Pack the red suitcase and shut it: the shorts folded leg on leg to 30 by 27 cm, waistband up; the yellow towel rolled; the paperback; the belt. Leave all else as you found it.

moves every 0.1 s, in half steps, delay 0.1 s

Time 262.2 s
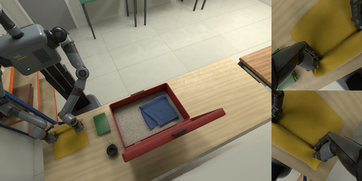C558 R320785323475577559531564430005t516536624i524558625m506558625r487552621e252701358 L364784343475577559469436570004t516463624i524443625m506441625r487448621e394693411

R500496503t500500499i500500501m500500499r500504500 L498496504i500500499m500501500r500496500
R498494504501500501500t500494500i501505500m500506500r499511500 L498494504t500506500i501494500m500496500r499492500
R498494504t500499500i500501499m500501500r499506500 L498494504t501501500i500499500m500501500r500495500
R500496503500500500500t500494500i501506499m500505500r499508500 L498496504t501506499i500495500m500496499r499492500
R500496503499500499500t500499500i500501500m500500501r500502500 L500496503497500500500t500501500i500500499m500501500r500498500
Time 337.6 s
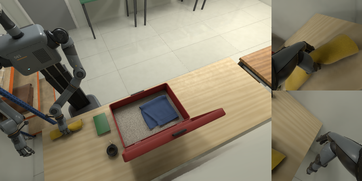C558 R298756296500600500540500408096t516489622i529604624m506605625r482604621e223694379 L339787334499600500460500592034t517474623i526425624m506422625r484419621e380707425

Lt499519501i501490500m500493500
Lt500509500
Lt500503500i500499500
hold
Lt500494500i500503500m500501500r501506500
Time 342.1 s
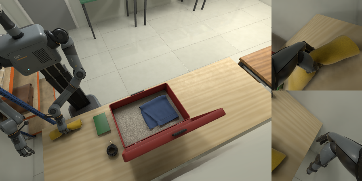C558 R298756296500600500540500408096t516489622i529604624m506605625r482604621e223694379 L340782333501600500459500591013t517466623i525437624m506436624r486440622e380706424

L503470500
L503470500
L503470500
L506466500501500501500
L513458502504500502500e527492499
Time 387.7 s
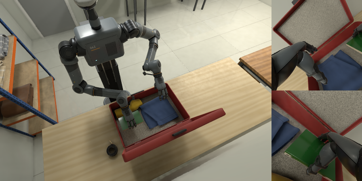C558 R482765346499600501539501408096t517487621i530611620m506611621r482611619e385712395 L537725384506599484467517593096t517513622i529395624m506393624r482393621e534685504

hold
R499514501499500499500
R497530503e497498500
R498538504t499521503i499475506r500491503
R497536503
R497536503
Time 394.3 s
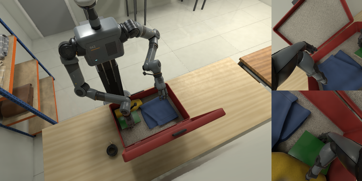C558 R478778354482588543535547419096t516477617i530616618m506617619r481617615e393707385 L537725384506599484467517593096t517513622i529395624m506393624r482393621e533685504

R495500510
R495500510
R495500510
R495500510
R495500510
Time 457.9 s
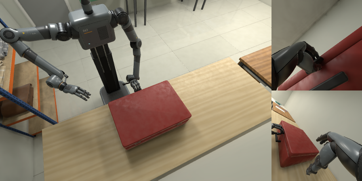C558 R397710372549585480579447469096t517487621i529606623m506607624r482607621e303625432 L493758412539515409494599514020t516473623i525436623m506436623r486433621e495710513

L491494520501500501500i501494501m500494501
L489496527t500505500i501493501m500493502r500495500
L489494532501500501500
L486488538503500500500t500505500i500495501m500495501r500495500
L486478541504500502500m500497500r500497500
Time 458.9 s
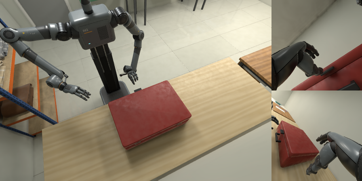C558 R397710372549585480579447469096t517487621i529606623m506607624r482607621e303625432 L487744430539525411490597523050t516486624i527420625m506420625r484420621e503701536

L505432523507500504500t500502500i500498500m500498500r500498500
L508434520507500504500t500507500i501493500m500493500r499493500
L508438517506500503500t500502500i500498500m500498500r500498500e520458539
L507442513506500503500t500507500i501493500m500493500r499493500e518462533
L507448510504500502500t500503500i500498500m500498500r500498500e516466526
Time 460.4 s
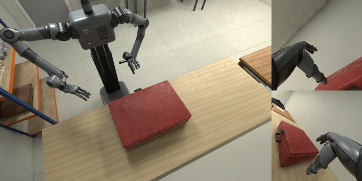C558 R397710372549585480579447469096t517487621i529606623m506607624r482607621e303625432 L490719437537536414486593533096t517513622i529395624m506393625r482393621e512683551

hold
hold
hold
hold
hold
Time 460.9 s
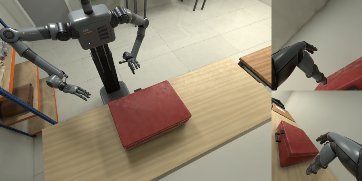C558 R397710372549585480579447469096t517487621i529606623m506607624r482607621e303625432 L490719437537536414486593533096t517513622i529394624m506393625r482393621e512684551

hold
hold
hold
hold
hold
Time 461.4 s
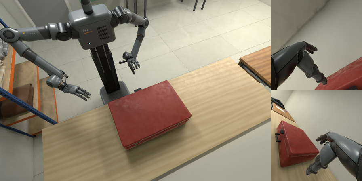C558 R397710372549585480579447469096t517487621i529606623m506607624r482607621e303625432 L490719437537536414486593533096t517513622i529394624m506393625r482393621e512684551

done
